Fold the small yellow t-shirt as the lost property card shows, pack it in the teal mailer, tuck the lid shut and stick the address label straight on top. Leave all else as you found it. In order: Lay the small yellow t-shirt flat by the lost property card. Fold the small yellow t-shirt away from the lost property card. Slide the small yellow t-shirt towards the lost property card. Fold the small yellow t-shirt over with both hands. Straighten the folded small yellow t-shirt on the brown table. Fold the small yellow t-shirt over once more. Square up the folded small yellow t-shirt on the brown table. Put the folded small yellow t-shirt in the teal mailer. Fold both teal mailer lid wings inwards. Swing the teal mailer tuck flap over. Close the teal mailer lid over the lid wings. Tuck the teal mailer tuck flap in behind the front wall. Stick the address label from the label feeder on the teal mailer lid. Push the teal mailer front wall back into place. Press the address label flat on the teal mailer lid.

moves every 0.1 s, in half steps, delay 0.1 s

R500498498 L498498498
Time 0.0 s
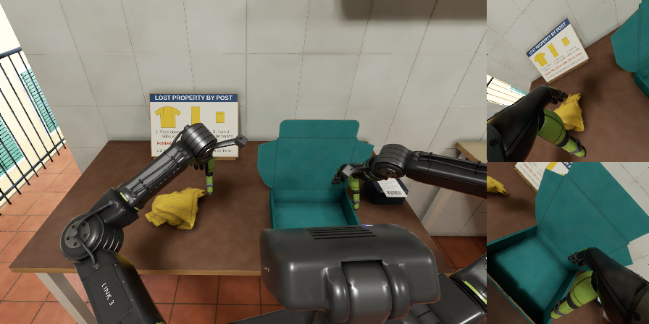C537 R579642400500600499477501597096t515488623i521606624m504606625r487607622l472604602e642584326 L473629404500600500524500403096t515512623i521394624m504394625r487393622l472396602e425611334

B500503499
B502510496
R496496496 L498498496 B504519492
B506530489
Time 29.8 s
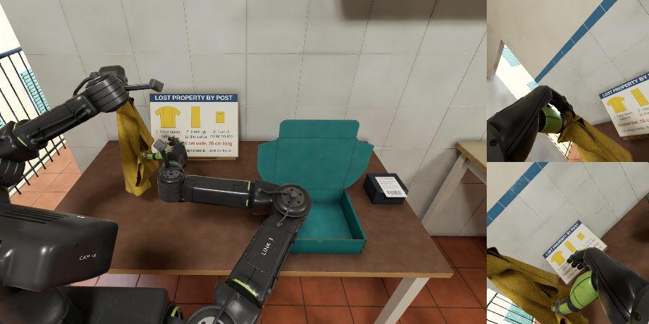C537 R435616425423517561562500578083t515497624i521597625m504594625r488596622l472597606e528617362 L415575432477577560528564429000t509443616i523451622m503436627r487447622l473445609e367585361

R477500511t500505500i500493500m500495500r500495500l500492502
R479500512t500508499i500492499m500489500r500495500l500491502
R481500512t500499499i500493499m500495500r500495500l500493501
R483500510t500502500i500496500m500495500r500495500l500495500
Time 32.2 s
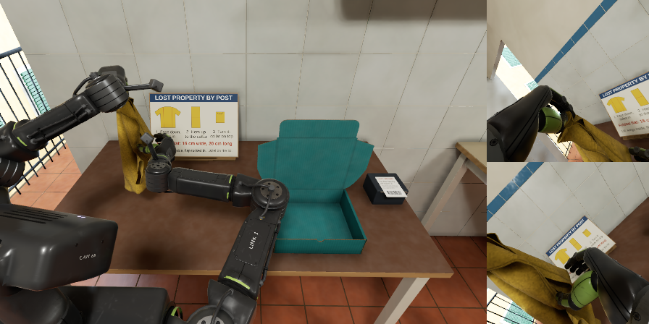C537 R424617435423518561562500578050t515514624i521579626m504579625r488580622l472582609e517618368 L415575432477577560528564429000t509443616i523451622m503436627r487447622l473445609e367585361

hold
hold
R500496498
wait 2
R500498498
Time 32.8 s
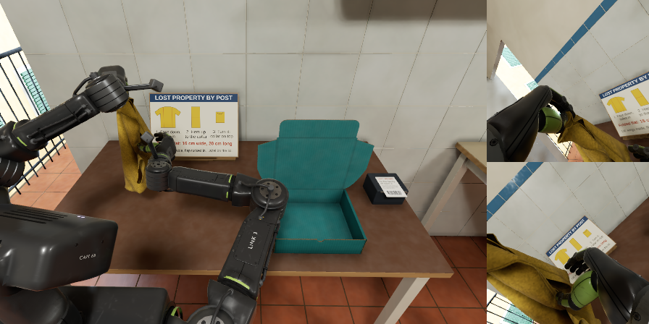C537 R424617436423518562562500578050t515514624i521579626m504579625r488580622l472582609e516618368 L415575432477577560528564429000t509443616i523451622m503436627r487447622l473445609e367585361

hold
hold
hold
hold
hold
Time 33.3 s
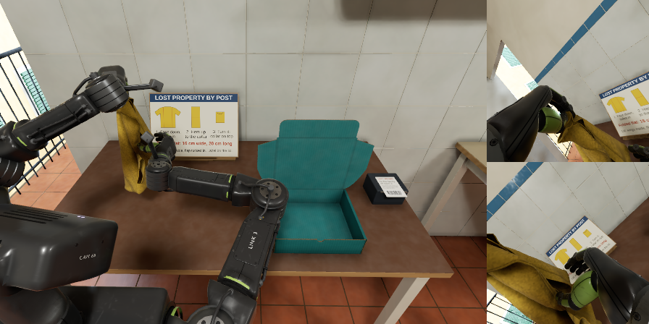C537 R424617436423517562562500578050t515514624i521579626m504579625r488580622l472582609e516618368 L415575432477577560528564429000t509443616i523451622m503436627r487447622l473445609e367585361

hold
hold
hold
hold
hold
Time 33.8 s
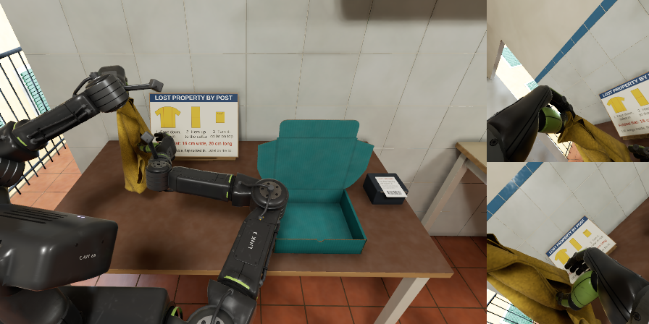C537 R424617436423518562562500578050t515514624i521579626m504579625r488580622l472582609e516618368 L415575432477577560528564429000t509443616i523451622m503436627r487447622l473445609e367585361

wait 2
R496496498t500503500i500497499m500497500r500496500l500497500
R494496499t500509499i500494499r500493500l500493500
R492496497t500505500i500495500m500496500r500496500l500495500
R492496497t500504500i500496500m500495500r500495500l500495500
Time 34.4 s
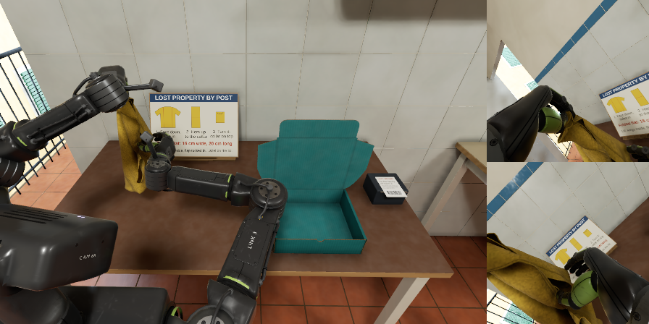C537 R423617436423517561562500578044t515517624i521576625m504577625r488577622l472579609e516618368 L415575432477577560528564429000t509443616i523451622m503436627r487447622l473445609e367585361

R492496499t500502501i500496500m500495500r500495500l500495500
R494496499t500508500i500495500m500495500r500495500l500495500
R494496499t500503500i500496500m500495500r500495500l500495500
R494496499t500504500i500496500m500495500r500495500l500496500
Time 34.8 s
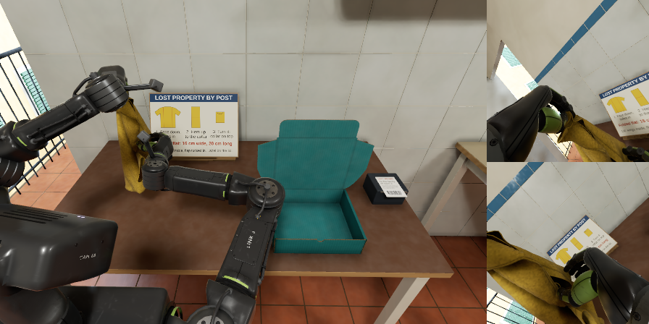C537 R421617436423517561562500578031t515524624i521570625m504571625r488570622l472571609e514618368 L415575432477577560528564429000t509443616i523451622m503436627r487447622l473445609e367585361

R496496498i500499500m500499500r500495500l500496500
Rt501520494i500490497m500496498r500496500l500496500
Rt504536486i499481494m500491497r500497500l500496500
Rt505538482i499479493m500489496r500498500
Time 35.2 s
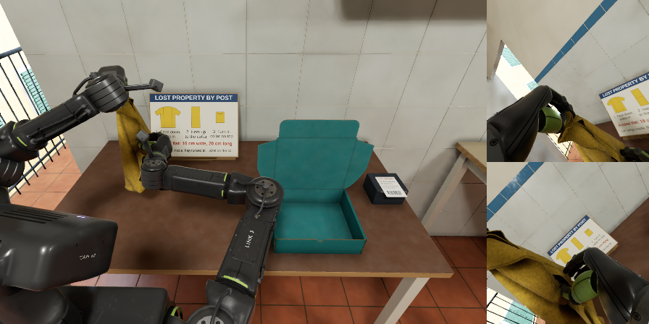C537 R421616437423517562562500578014t516535622i521563624m504566624r488564622l472566609e513618369 L415575432477577560528564429000t509443616i523451622m503436627r487447622l473445609e367585361

Rt503521490i500488496m500492498r500497500l500497500
Rt502509496i500490497m500497500r500496500l500496500
Rt502509496i500488496m500496500r500496500
Rt501508497i499488497r500496500l501496500
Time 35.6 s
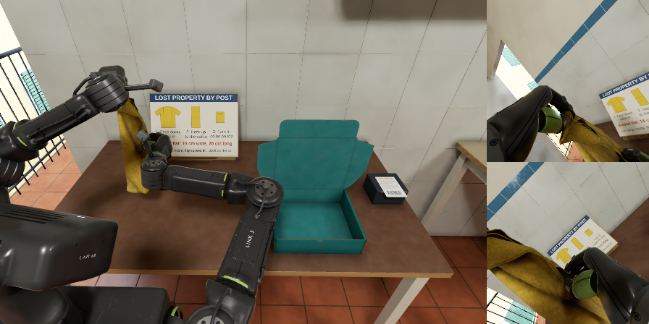C537 R421616436423517562562500578000t516549618i521560624m504559623r488561622l472562609e513618369 L415575432477577560528564429000t509443616i523451622m503436627r487447622l473445609e367585361

Rt503518490i499482493m500493497r500497500
Rt504524486i499479491m501491496r500497500l500497500
Rt504525485i499478491
Rm501491497r500498500l500498500
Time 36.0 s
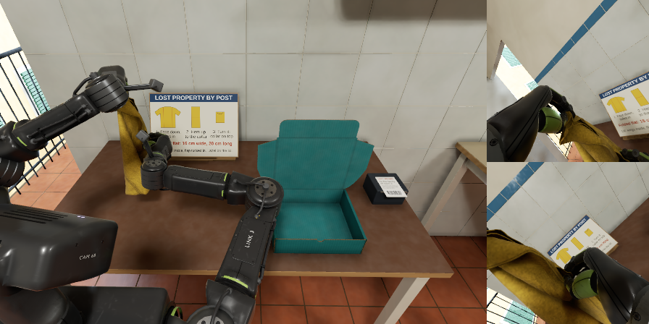C537 R421616436423517562562500578000t516550618i524557624m504557623r488557622l472558609e513618369 L415575432477577560528564429000t509443616i523451622m503436627r487447622l473445609e367585361

Rt505524485i496480491m500490497r500498500l500498500
Rt506525484i498479490m500489496r500497500l500498500
Ri499478490l500498500
Rm501489496l500498500
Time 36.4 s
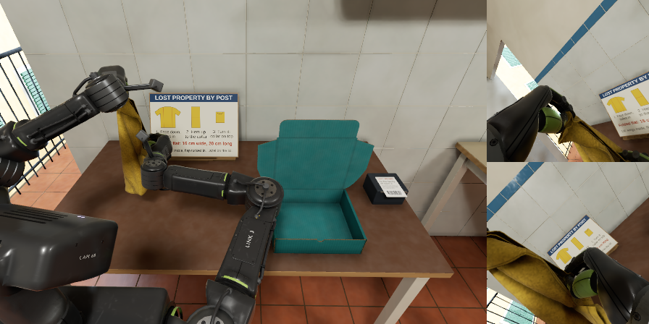C537 R421616436423517562562500578000t514551618i520557625m504557624r488554622l472556609e513618369 L415575432477577560528564429000t509443616i523451622m503436627r487447622l473445609e367585361

Rr500499500
Rt507526484i500477489
Rt507526483m501489495r500499500
hold
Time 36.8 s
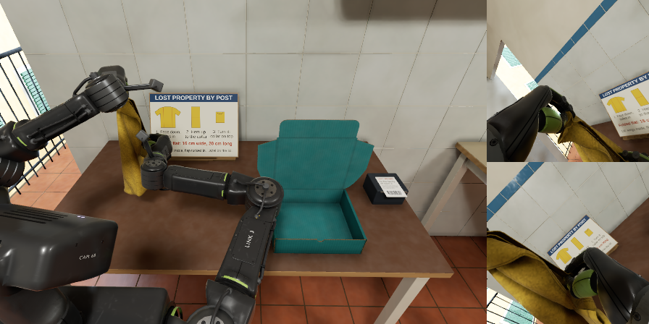C537 R421616436423517562562500578000t514550619i520557625m504557624r488553622l472554609e513618369 L415575432477577560528564429000t509443616i523451622m503436627r487447622l473445609e367585361

Rt506527483i499476489m501488495l500499500
hold
Rm500488495
Ri498476488m500487494r500499500l500499500
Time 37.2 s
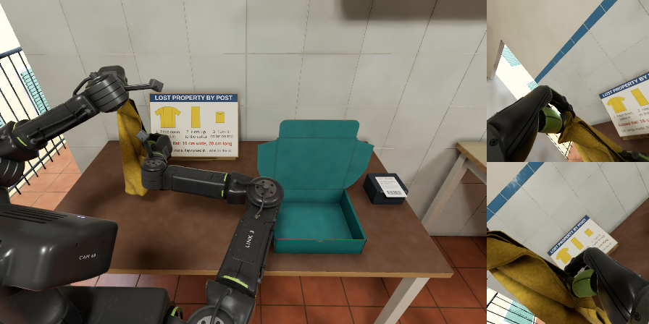C537 R421616436423517562562500578000t515550619i521556625m505557625r488552622l472553609e513618369 L415575432477577560528564429000t509443616i523451622m503436627r487447622l473445609e367585361

Rt506528481r500498500
Ri498476488l501499500
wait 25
Rl500499500
hold
hold
hold
hold
hold
hold
hold
hold
hold
hold
Rm501487494
hold
hold
Ri498476488
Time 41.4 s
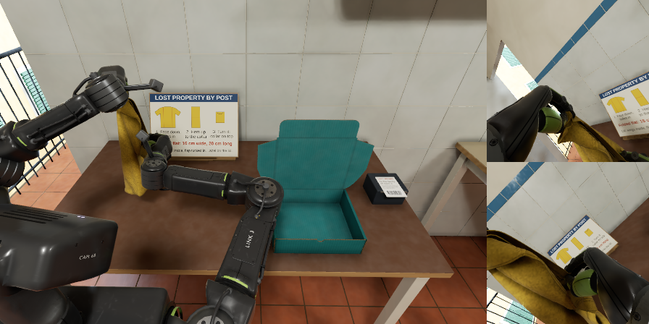C537 R421616436423517561562500578000t514552619i521555625m504555625r488550622l473551609e513618369 L415575432477577560528564429000t509443616i523451622m503436627r487447622l473445609e367585361

Rr500499500
hold
Rt507528482
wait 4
R504496496500500496500 L500498496500504500500
R511494493503498490500 L498498496500508500500
R517492492504496483500 L496496496500510500500
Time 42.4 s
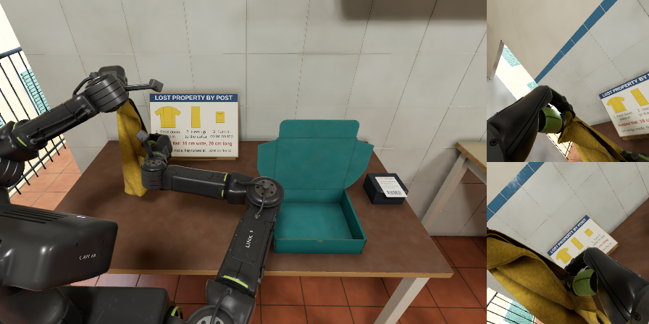C537 R421616436423518561562499578000t514552619i521555625m505556626r488549622l473551609e514617369 L415575432477577560527564428000t509443616i523451622m503436627r487447622l473445609e367585361

R521488492506494481500 L495496494502512500500
R523486491506494479500e526472483 L495498494502514500500
R523486491505494477500 L495498494500516500500
R523482489507492475500 L496498496500516500500
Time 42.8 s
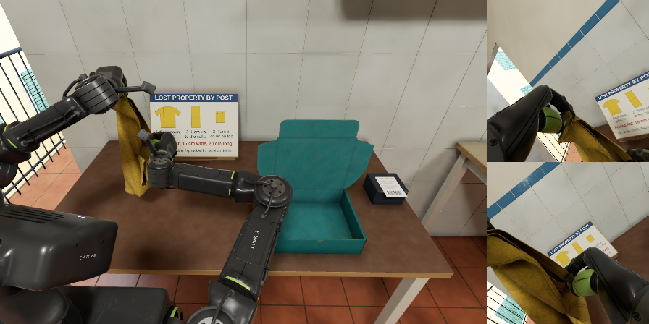C537 R425615435424526560559488580000t514552619i521555625m505556626r488549622l473551609e519613366 L414575432483576562521565427000t509443616i523451622m503436627r487447622l473445609e362586362

R525484489507492475500 L496498496500516500500
R523482491507494475500 L496498496500516500500
R523480493505494475500 L493496495500516500500
R523480491505492475500 L495496494500516500500
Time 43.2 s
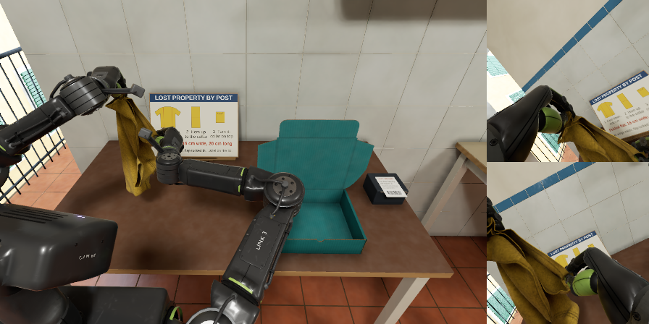C537 R431612433427537557551474582000t514553619i521555625m505557626r488549622l473551609e524608362 L414575432490576564512564424000t509443616i523451622m503436627r487447622l473445609e356589361

R521480492507492477500 L495496494500514500500
R521478492507494477500 L495498494500514500500
R521476494507494475500 L494498497500516500500
R521474494507492475500 L496498496500516500500
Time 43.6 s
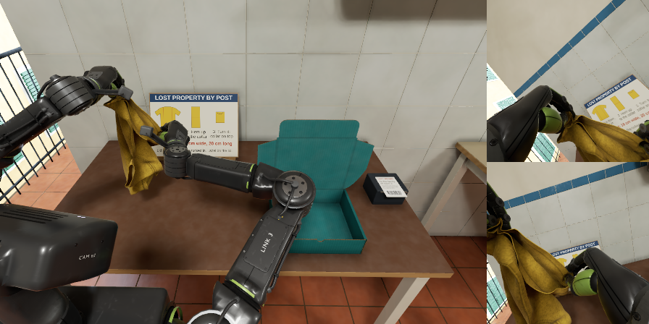C537 R436609432431547556541462583000t514553619i521555625m505557626r488549622l473551609e529603357 L413575431497577564503564423000t509443616i523451622m503436627r487447622l473445609e351591361

R521472494505492475500 L495498494500514500500
R523470491505494477500 L495498494502514500500e477508495
R521470492507494477500 L496496496502514498500
R519468494507492475500 L496496496500514498500
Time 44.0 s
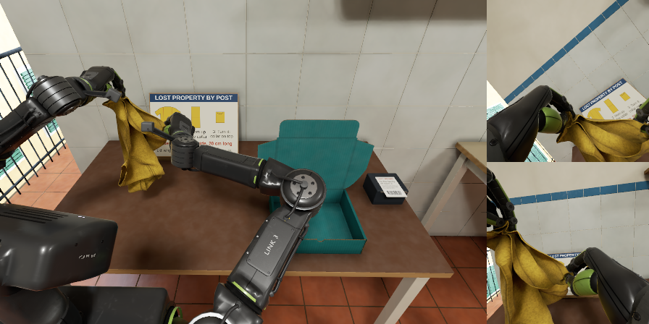C537 R441604431438556555529451583000t514553619i521555625m505557626r488549622l473551609e532598352 L412575431504576564495565424000t509443616i523451622m503436627r487447622l473445609e347593360

R517468494505492475500e505468473 L496498496500516500500
R517466494505494475500e503468473 L496498496500516500500
R515466494507494475500e502472478 L494498497500514500500
R511466495507494477500e498474482 L496498496500514500500
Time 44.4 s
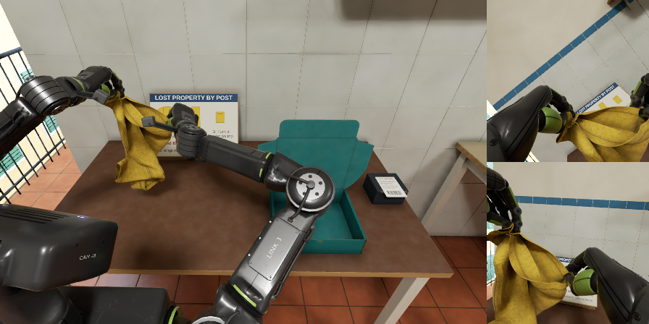C537 R445598430444563554516444581000t513553619i521555625m505557626r488549622l473551609e534591346 L412575430511576564487565425000t509443616i523451622m503436627r487447622l473445609e343596360

R511464495507494477500 L498498496500512500500
R509464495507492475500 L496498496500512500500
R509462495507492475500m500485492 L496496496500512500500
R508462495505494475500 L496498496500512500500
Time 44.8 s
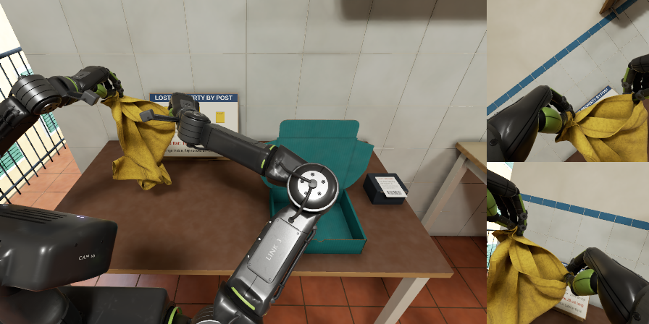C537 R448591430454569555502438579000t513554619i521555625m505558626r488549622l473551609e533586342 L411575430517576562480564426000t509443616i523451622m503436627r487447622l473445609e340598359

R508460495505494475500 L496498496500510500500
R508460495507492477500 L496498496500510500500
R508460495507492477500 L498496496500512500500
R506462495505494477500 L498498498502510500500
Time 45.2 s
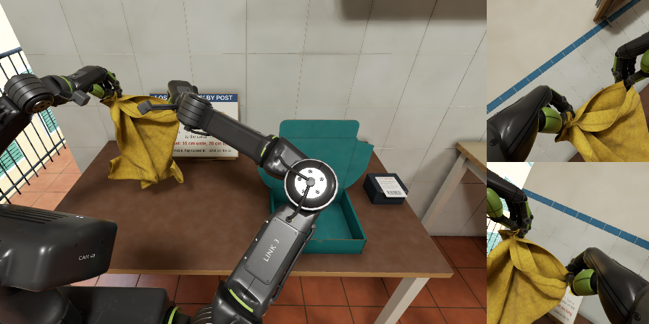C537 R450583429465574557484436575000t512554618i521554625m502557626r488549622l473551609e531581340 L411575430522577560473564428000t509443616i523451622m503436627r487447622l473445609e338600359

R504464496506496481500 L498498498500508500500
R502472498504496485500 L498498498500508500500
R502478498503496490500
R502486498503498494500
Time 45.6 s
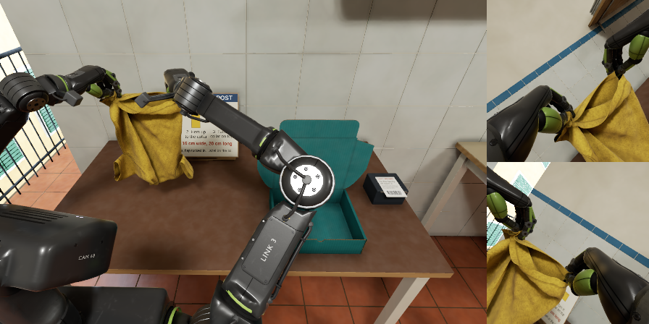C537 R451577429472576558473436572000t512554618i521554625m502557626r488549622l473551609e529579339 L410575430526577559469564430000t509443616i523451622m503436627r487447622l473445609e337601359

hold
hold
hold
hold
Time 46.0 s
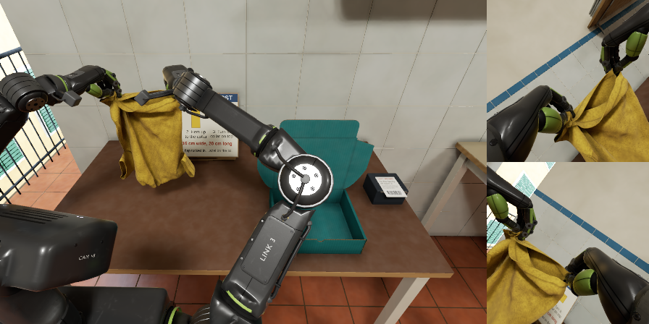C537 R452574429475577559470436570000t512554618i521554625m502557626r488549622l473551609e528578339 L410575430527576559468564431000t509443616i523451622m503436627r487447622l473445609e337602359

hold
R500498496
hold
hold
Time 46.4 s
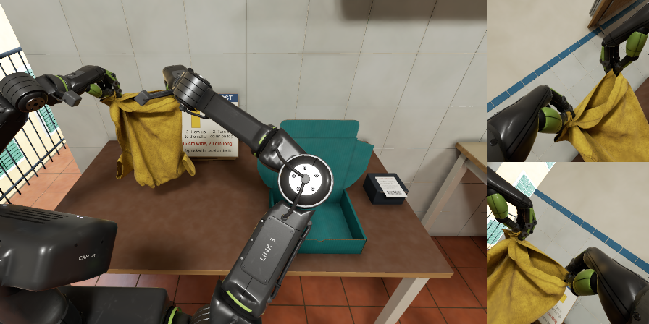C537 R452575429475577559470436571000t512554618i521554625m502557626r488549622l473551609e528578339 L410575430527576559468564431000t509443616i523451622m503436627r487447622l473445609e337602359

hold
hold
hold
R502498498 L502498496
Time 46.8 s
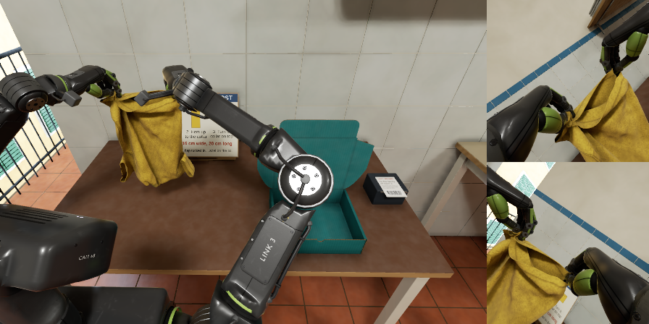C537 R452575429475577559470436570000t512554618i521554625m502557626r488549622l473551609e528578339 L410575430527576559468564431000t509443616i523451622m503436627r487447622l473445609e337602359

L504498496
R502498498
hold
hold
